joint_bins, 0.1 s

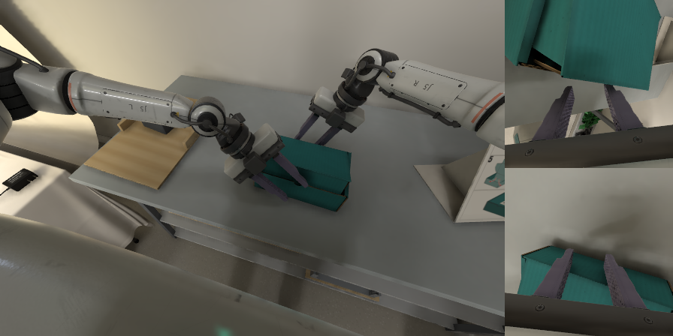R joints 90 10 -100 50 -68 69 37, 602 -11 59, 1 35 -94, -3 -94 -35, 51. L joints 91 46 -107 115 -75 33 86, 409 1 82, 5 -71 -70, 47 -61 64, 50. Torso joints 342. Base. Head 17 52. Camera 142 22 484, 59 18 -79, 29 -96 0

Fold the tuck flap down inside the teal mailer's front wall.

132 126 131 122 130 135 125 78 128 135 128 134 127 127 126 79 128 128 128 128 128 128
